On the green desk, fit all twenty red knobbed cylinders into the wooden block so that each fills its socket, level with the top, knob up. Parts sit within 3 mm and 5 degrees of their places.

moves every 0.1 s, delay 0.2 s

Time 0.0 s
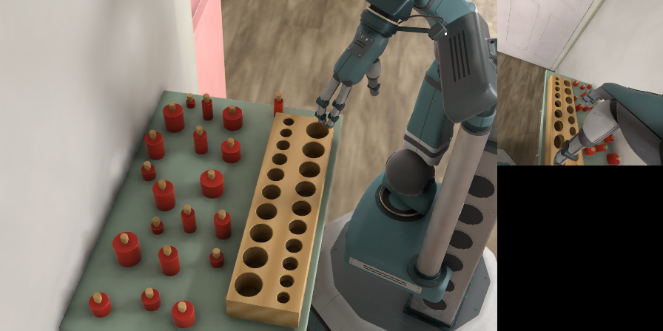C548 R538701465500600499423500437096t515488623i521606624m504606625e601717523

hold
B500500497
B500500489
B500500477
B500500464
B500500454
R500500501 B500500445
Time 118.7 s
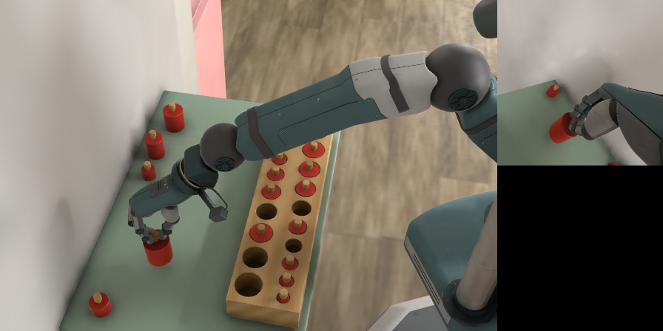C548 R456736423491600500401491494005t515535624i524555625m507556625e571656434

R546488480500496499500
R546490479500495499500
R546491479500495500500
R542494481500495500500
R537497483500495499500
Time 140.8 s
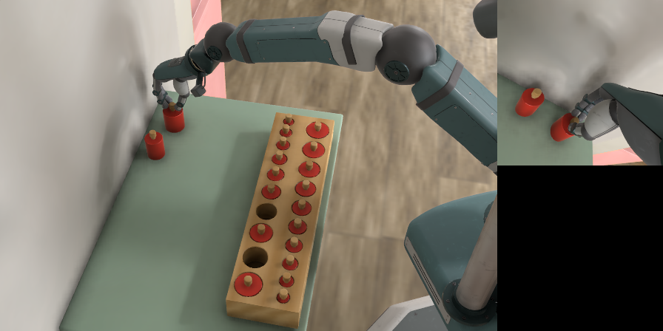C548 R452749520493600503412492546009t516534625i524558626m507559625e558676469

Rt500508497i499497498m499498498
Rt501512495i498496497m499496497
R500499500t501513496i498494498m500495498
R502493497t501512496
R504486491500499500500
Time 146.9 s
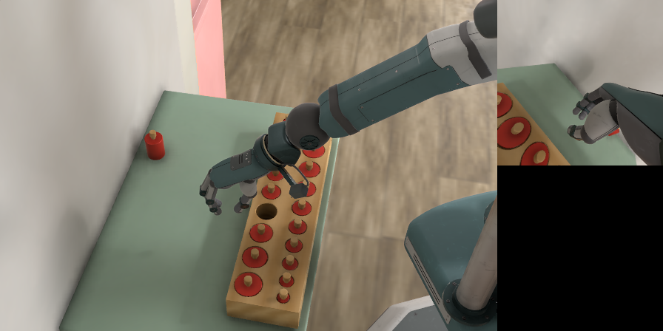C548 R481737442488599501401488506021t515529624i524565625m506565625e593645438

R469503547500508501500
R470503547501507501500
R470503548501507502500
R469504548500507502500
R469504547500507501500
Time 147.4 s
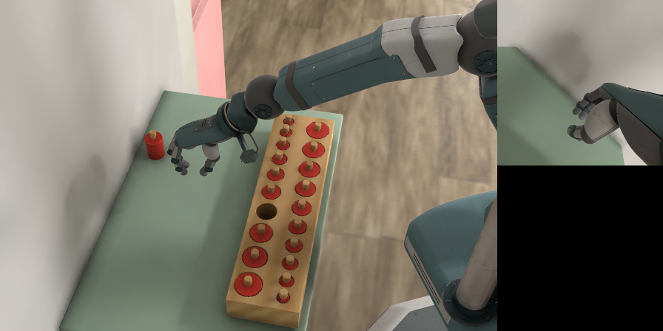C548 R463738468488599503403488521021t515529624i524565625m506565625e575654447

R470505545500506501500
R473505542501505502500
R476505537501504502500
R482505527501503501500
R489505518500502501500
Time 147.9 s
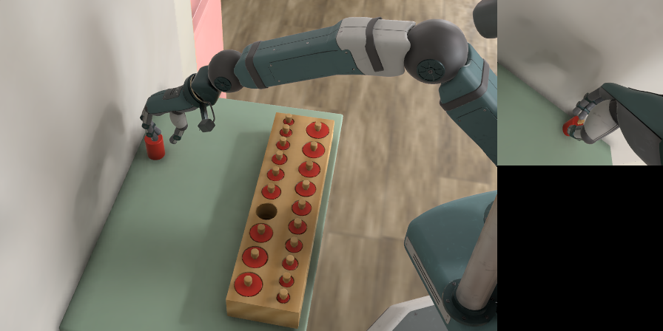C548 R448741492487599505406486532021t515529624i524565625m506565625e562667457

R494503510
R498502505
R500501502500500500500
hold
R500500500
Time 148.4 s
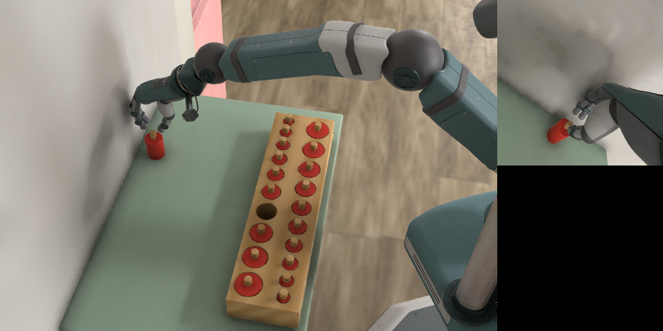C548 R443743499486599505407485535021t515529624i524565625m506565625e558671460

hold
R500501500t500504500i500496500m500496500
R500508500
R500515500i500496500m500496500
R500516500t500503500i500496500m500496500
R501511500t500503500i500496500m500496500
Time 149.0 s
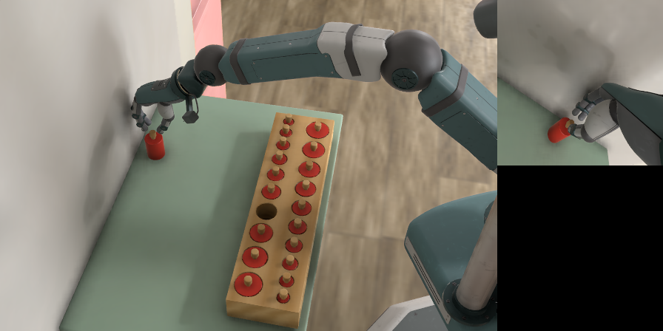C548 R443745499486599505407485535015t515532624i524561625m506562625e558672460

R501505500t500503500i500496500m500496500
Rt500503500i500495500m500496500
Rt500499500i500497500m500501500
Rt500504499i500499499m500499499
Rt501509497i499497498m500497498
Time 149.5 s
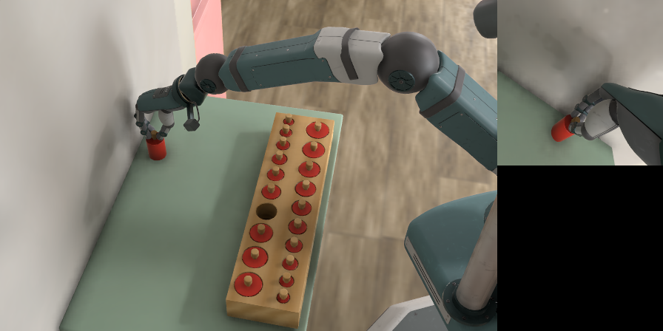C548 R443749499486599505407485535008t515534624i524556626m506558625e557673460

R500499500t501511496m500495498
R503493498t501507498m500497499
R507486494m500497499
R516481486500499500500i499496499m500496499
R524481479500498500500t500507498
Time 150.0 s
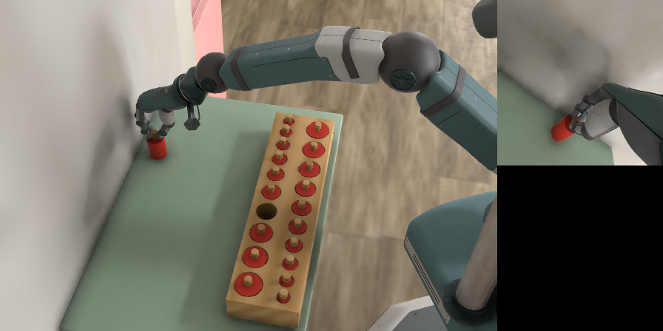C548 R445746497486599505407485535006t515536624i524557625m506558625e559671459

R532481473500497500500t501508498
R537483468500497500500t501510497i499495498m500496498
R539485466500496499500t501511496m500495497
R539487466500496499500
R539489465500496499500t501511496i499494498
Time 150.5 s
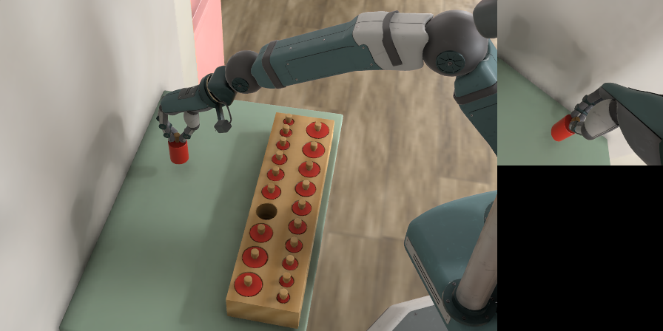C548 R461737483485599505406485530005t516536624i524556625m506557625e575655451

R540490465499496499500
R539490464500495499500
R539490464500495499500
R540491464499495500500
R539493465499495500500
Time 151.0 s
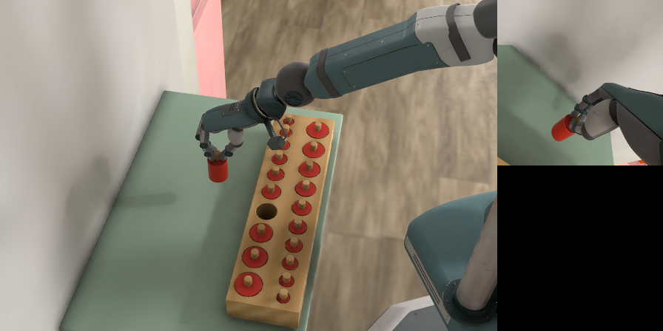C548 R482732464485599504404485522005t516537623i524556625m507557624e596645442

R536496467500494499500
R531499471500494499500
R523502478499496499500
R514505485499498499500
R507505492
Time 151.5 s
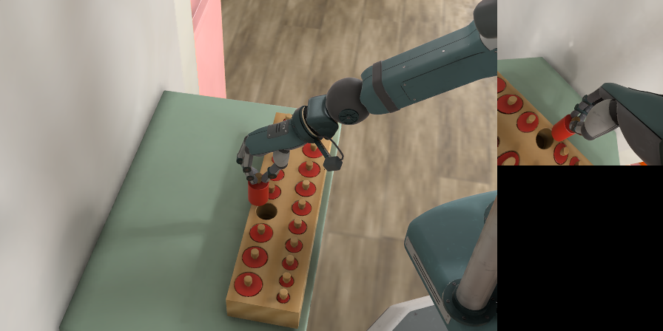C548 R500730449485599502402484513005t516537623i524556625m507557624e614641438

R502504496500499500500
hold
hold
hold
hold
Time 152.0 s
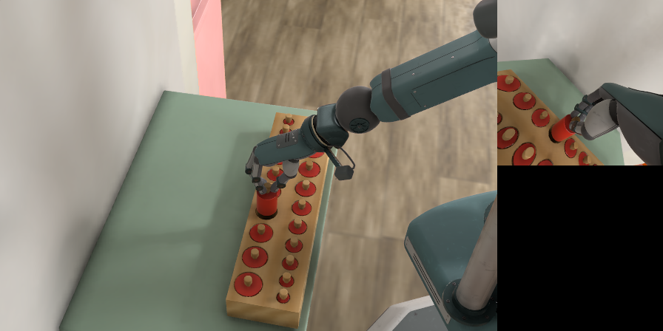C548 R501732447485599502402485512005t516537623i524556625m507557624e615641437

R500503500499500499500
R499507501499501499500
R499510501
R500512500
R501515500
R500518500
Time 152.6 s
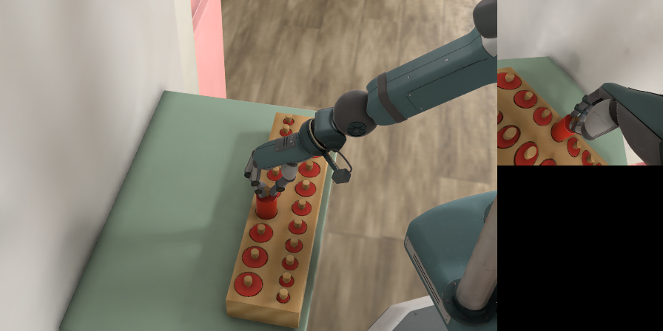C548 R501735447486599501402486513005t516537623i524556625m507557624e612641438

R500519500
R500518500
R500513500
R501509500t500508498i499496499m500496499
R501505500t500503500i500499500m500499500
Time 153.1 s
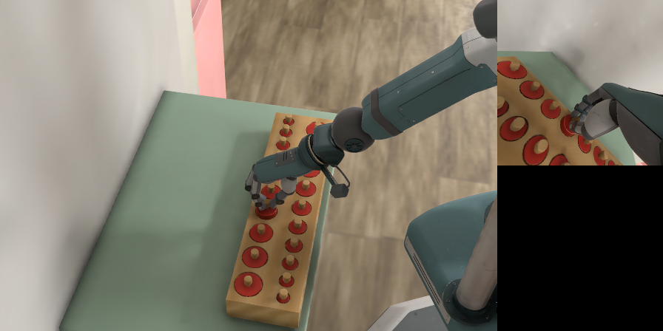C548 R501745447486599501402486513005t516537623i524556625m507557624e606642438

R500502500t500499500i500501500m500501500
R500501500t500497500i500503500m500503500
R500500500t500495499i500505499m500505499
Rt500494500i500508500m500506500
Ri500508500m500506500
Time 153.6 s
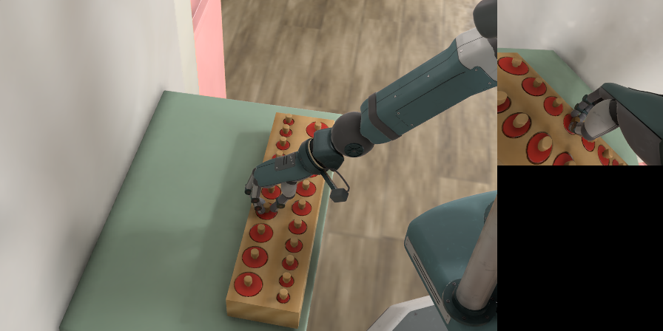C548 R501747447486599501402486513011t515534624i524559625m507560625e605642438

R500499500i500504501m500503501
R500492500
R501484500t500493500i499506500m500506500
R503475500t500487500i499512500m500512500
R504468500
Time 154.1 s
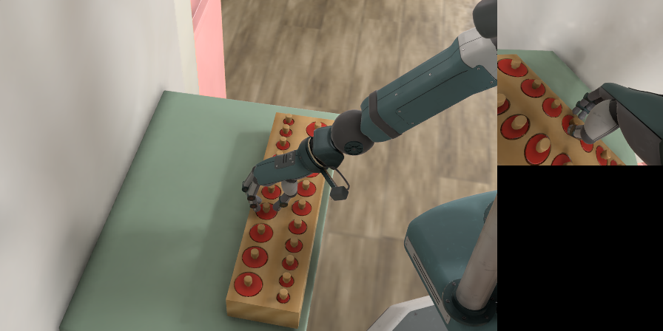C548 R501743447486599501402486513023t515528624i524566626m507566625e607642438

R508462499
R512461499
R516466499
R517472499
R515481499
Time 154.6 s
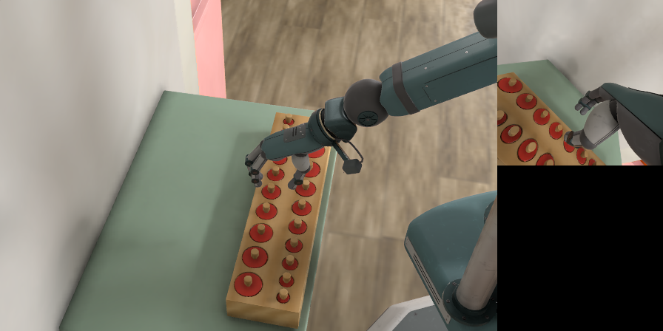C548 R506727447485599501402485513046t515516624i523577626m507577625e619641437

R511489499
R505496500
hold
R500500500
hold
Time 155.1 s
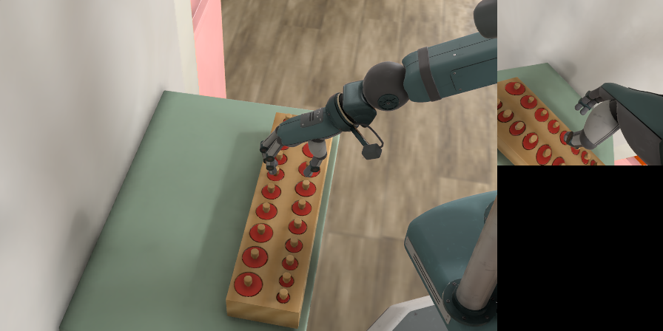C548 R511719446486599501402486513046t515516624i523577626m507577625e630641435

hold
hold
hold
hold
hold
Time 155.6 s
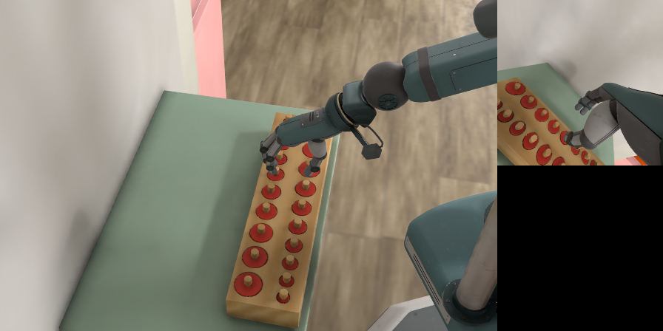C548 R511719446486599501402486513046t515516624i523577626m507577625e630641435

hold
hold
hold
hold
hold
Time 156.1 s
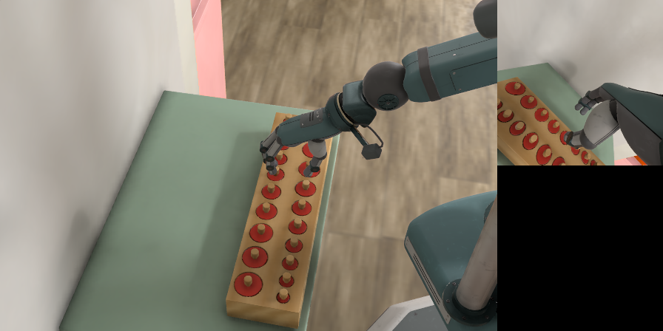C548 R511719446486599501402486513046t515516624i523577626m507577625e630641435

done
